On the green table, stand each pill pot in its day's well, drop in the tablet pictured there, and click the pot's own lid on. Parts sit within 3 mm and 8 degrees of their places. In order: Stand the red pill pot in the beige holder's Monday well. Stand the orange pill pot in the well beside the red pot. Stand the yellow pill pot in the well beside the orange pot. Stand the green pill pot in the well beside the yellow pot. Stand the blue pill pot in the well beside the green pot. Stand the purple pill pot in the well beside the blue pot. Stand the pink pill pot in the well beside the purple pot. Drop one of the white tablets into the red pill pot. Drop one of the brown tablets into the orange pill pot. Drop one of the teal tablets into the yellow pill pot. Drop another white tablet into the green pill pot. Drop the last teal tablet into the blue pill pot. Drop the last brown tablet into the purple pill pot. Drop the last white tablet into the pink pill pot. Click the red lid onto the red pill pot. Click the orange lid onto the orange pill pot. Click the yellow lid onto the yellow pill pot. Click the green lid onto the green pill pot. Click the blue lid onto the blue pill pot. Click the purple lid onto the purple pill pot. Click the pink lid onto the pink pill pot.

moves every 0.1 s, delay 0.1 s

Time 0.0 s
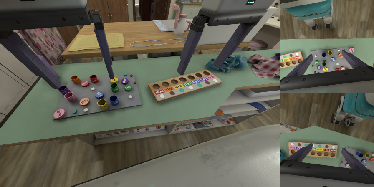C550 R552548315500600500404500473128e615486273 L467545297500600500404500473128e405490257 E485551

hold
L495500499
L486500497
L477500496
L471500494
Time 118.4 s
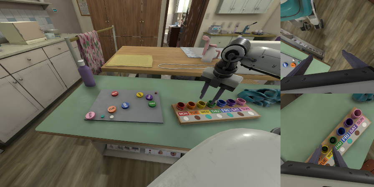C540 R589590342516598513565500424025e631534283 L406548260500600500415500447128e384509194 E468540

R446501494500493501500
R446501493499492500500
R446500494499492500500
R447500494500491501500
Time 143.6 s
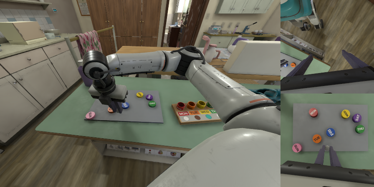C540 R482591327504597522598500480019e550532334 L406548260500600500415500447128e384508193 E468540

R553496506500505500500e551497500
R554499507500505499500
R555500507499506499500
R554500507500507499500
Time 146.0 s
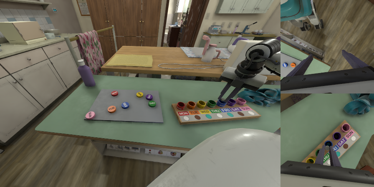C540 R623590345516598514566500425019e635542266 L406548260500600500415500447128e384508193 E468540

R552501507501504499500e500501497
R549502507501504499500
R542505506500503499500
R532507505500502499500
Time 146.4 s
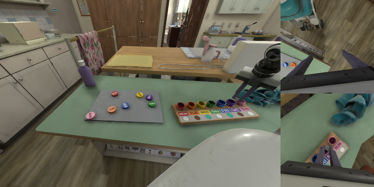C540 R644592347517598513562500422019e635543265 L406549260500600500415500447128e384509193 E468540

R520508503
R511507502501501499500
R504504501
hold
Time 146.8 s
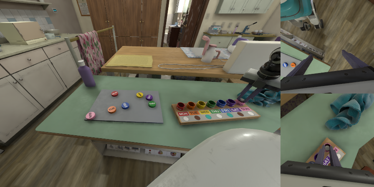C540 R651595348518597514561500421019e635542265 L406549260500600500415500447128e384509193 E468540

hold
R500500500
R500500500500500500531
hold
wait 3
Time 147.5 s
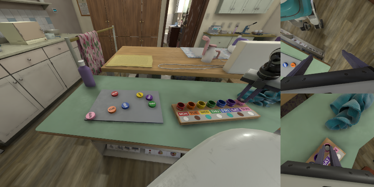C540 R651595348518597514561500421034e635542265 L406549260500600500415500447128e384508193 E468540

hold
hold
hold
hold
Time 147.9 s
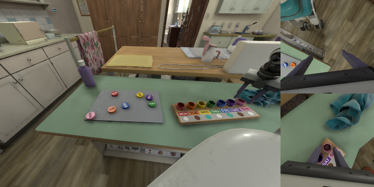C540 R651595348518597514561500421050e635542265 L406549260500600500415500447128e384508193 E468540

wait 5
R490493501500499500500
R478487503500498500515
R464489505500497500500e499501508
R453495506499496500500e498503513
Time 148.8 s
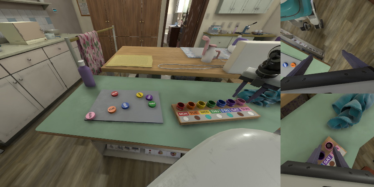C540 R644591349518597514562500422050e635542267 L406549260500600500415500447128e384509193 E468540

R447498507499495500500
R446500507500494501500
R446501506500494501500
R446500507500493501500
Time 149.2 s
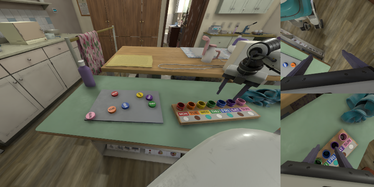C540 R621590352517597515569500427065e634542274 L406549260500600500415500447128e384508193 E468540

R446500507500492501500
R446500507500491501500e490500529
R446500507500491500500
R446500507500491500500
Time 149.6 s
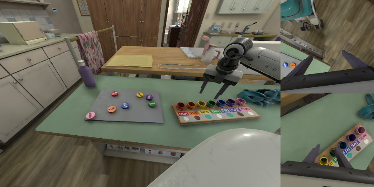C540 R597590355515597517577500436065e630540286 L406548260500600500415500447128e384508193 E468540

R446500507500491501500
R445500507500490501500
R445500507500490501500
R446500507500490500500
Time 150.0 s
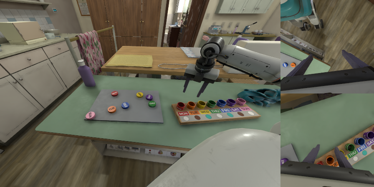C540 R573590358512597519585500448065e621538301 L406548260500600500415500447128e384508193 E468540

R446500507500489500500
R446500508500489501500
R446500508500490501500e466495531
R446500507500490501500e464493529
